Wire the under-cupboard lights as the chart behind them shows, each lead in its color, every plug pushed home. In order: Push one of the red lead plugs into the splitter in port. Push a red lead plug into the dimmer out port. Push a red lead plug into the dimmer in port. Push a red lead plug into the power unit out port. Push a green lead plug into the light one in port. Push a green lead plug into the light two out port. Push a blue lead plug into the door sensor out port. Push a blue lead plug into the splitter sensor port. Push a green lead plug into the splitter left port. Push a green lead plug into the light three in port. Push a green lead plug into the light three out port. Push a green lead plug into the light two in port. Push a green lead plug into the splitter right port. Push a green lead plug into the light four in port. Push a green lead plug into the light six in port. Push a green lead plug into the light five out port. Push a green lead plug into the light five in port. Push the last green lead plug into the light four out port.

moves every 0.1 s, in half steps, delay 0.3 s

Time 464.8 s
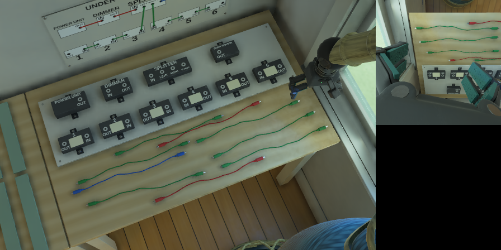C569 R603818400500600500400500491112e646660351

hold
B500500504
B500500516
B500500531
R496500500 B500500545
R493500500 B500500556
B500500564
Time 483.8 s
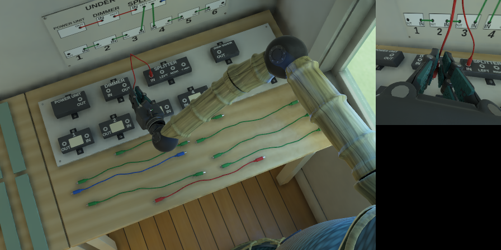C569 R459862416450530581586528542011e568766398

R481524537
R490518522
R499506510499500498500
R501502502
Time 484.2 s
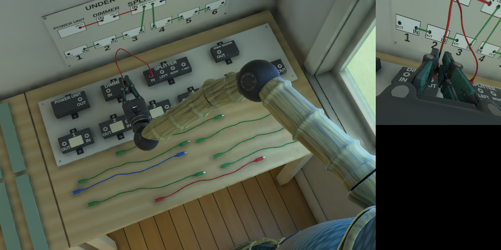C569 R449865428462507592593501538011e554777387

hold
R503502501
hold
hold
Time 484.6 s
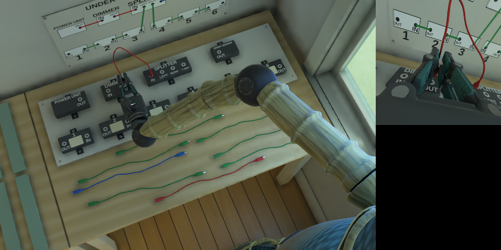C569 R447867432462506592593500538011e553779386

R500504500
R500510500
R500514500
R500514500
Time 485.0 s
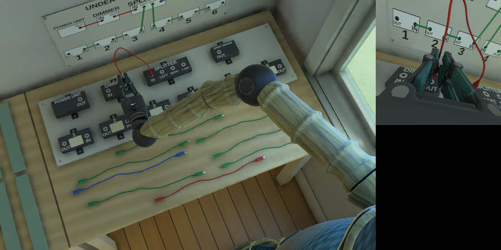C569 R447868432463506592593500538011e553779386

R500512500
R503518501
R503520501
R503524501
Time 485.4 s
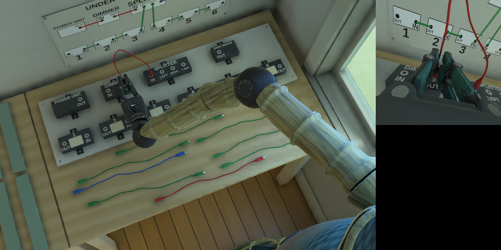C569 R447870432462506592593500538011e553781385

R501526502
hold
R502514503
R502504503
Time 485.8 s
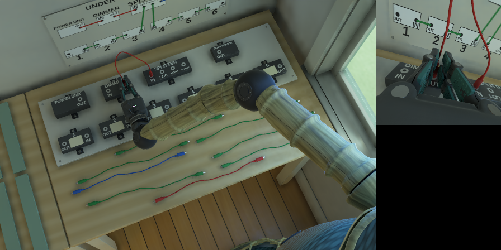C569 R447872432462505592593501538011e552784384

R502502503
hold
hold
R500500500500500500500
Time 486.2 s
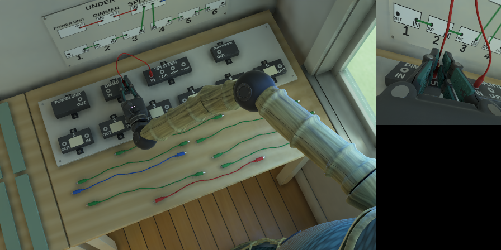C569 R447872432462505593593501538011e553784384

hold
hold
hold
R500500500500500500513
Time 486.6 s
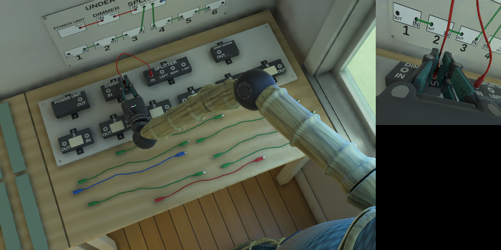C569 R447872432462506592593501538011e553783384

hold
hold
hold
hold
R502500499
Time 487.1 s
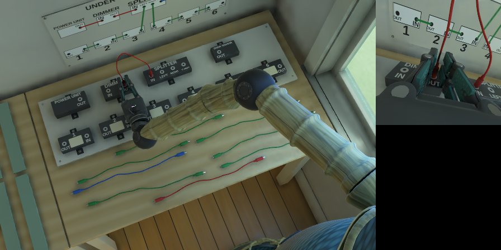C569 R447872432462506592593501538024e553783384

R504502495
R506502487
R508498479
R513488478
R520478474501500497500
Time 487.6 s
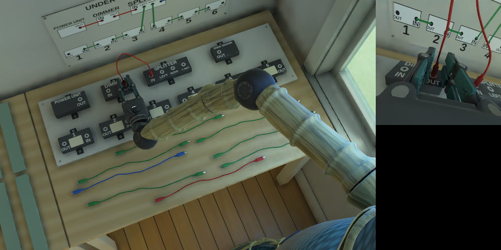C569 R448872431462506592593501538024e553783384

R543470451498498489500
R567468429496496481500
R585472423493492469500e530414534
R593478425490490460500
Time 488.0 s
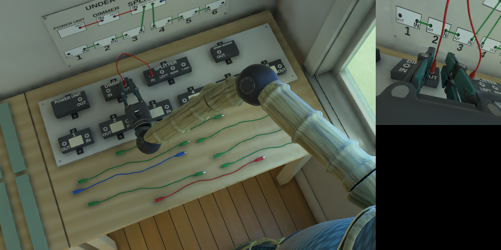C569 R452869425462507592592499538024e554780386

R599484431486488453500
R599490436483488449500
R602494441481486449500e536410518
R601498444476484449500e539410514
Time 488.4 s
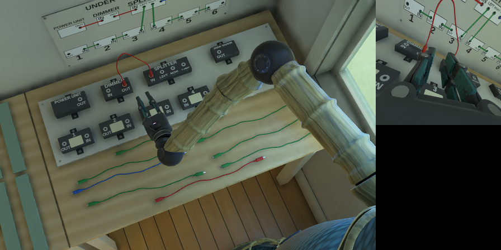C569 R468864411459519589588482544024e561762394

R601500444475484450500e543412514
R604502444470482450503e545416508
R604504447468478451500
R604506447468476454507
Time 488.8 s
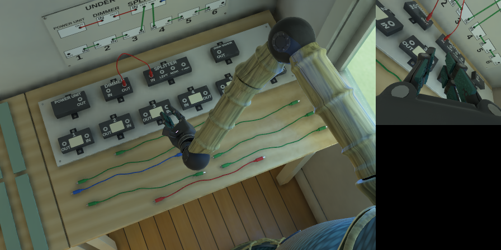C569 R494863396463550578567457560024e570742399

R604506447464474456500
R605508449464470459505
R604510451463466462500e539428491
R601512451462462464504e525428483
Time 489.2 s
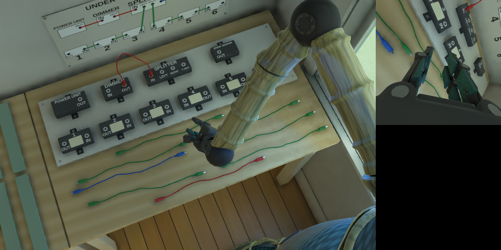C569 R514864386472574562543452577032e580725400

R601516451463460466500
R599520452464458468500
R594522458468458470500
R584526461473460474500
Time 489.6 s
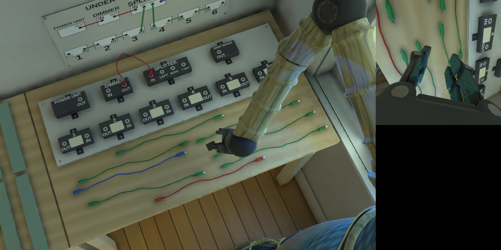C569 R537866375484593534509467594041e589710399

R569532468479468480500
R554534477486478485500
R534534487492488491500
R515530493
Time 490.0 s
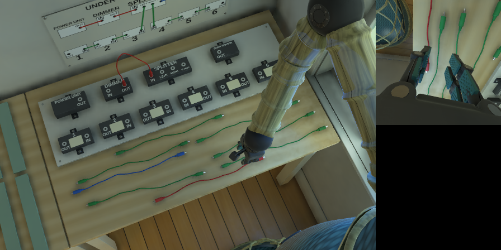C569 R558871365498600509474491596041e584702393

R505516497
R502504499
hold
hold
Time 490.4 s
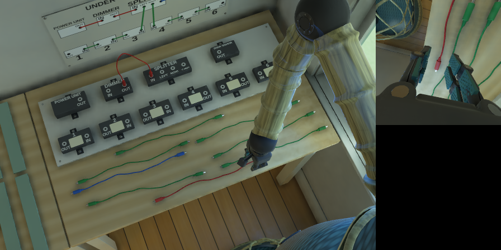C569 R566879362504600502464499593041e578707393

R498516504499496498479
R498530508501494497500
R497528507
R498520504
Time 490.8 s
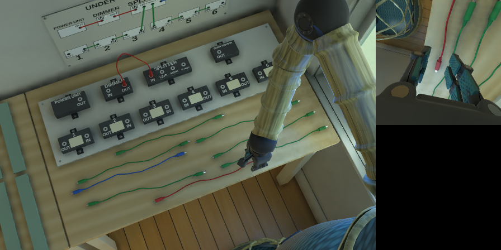C569 R566879362504600502463499593041e578707393

R500516500
R501514497
R499510498
R498506501500500500480
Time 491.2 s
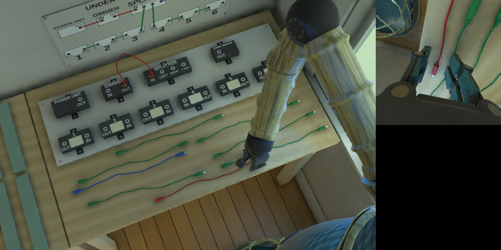C569 R565885363506600503461500592035e575713394

R500504500
hold
hold
hold
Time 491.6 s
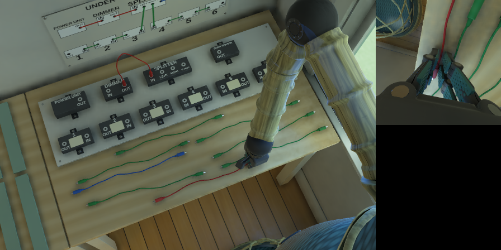C569 R565887363506600503461500592012e575715395

hold
R490480511
R477460523501504502500
R452450545511516507500
R431454565523530514500
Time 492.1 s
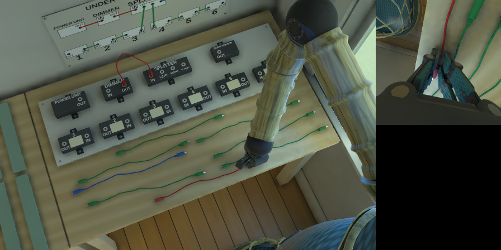C569 R565887363506600503461500592011e575716395

R418462577530538519500
R411468581535540523500e548516529
R405472578539538526500
R400476574541534529500
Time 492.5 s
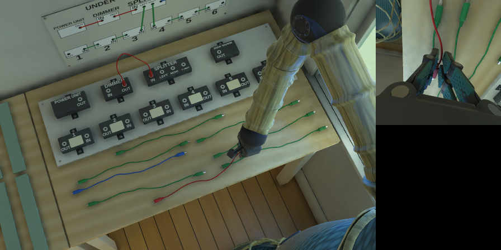C569 R555878372501599511473490596011e578706392

R396478572540530532500
R393480571539524535500
R391482568540518539500
R388484563537514543500e476568510
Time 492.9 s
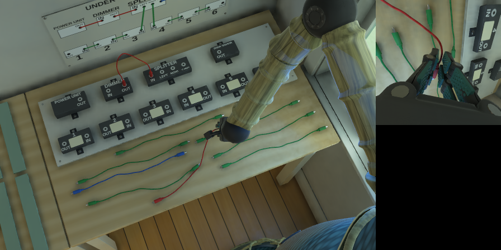C569 R535871389490592538504462592011e584711397

R385484557531508547500e481572511
R383486554525502550500e493576516
R383488550521496555500e501580518
R384490544516492558500e506586517
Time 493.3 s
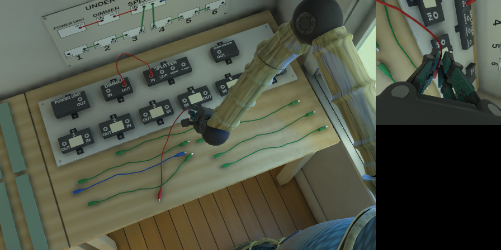C569 R511867405475573564531444577011e580723400

R384490537508490560500e510594517
R383492531502486562500e514600515
R384496528498484562500
R386498524495486561500
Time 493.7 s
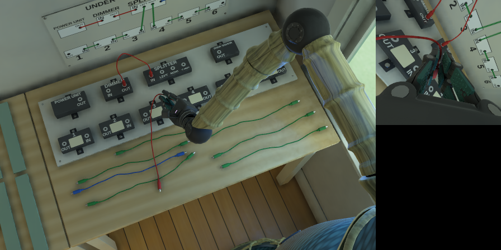C569 R485864416451548572552450569011e578740403

R389502520491488555500e483606487
R392508514490488546500e466596474
R406514510494492532500e460580468
R425520510495496519500e459562466
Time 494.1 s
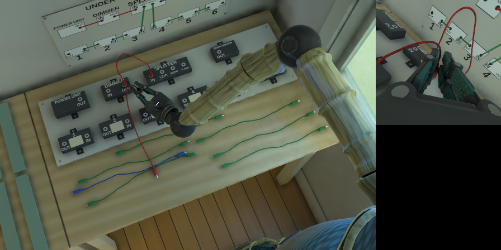C569 R459863422429522567563478575011e579762404

R448522510
R468518510
R484510505
hold
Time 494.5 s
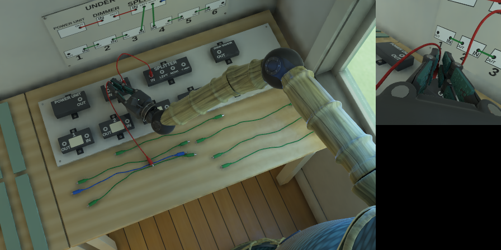C569 R438865425422507562562499579011e571780397

hold
hold
hold
hold
